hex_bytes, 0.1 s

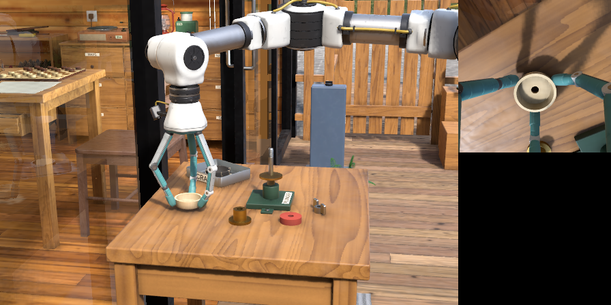R -91 455 1268, 0 100 0, 93 0 36, 51, tips 0 -31 199, 28 17 199, -28 17 199. Camera 1296, 0 27 96, 100 2 0

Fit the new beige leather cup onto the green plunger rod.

7F782B723800800800CA8800800800800800800800800800
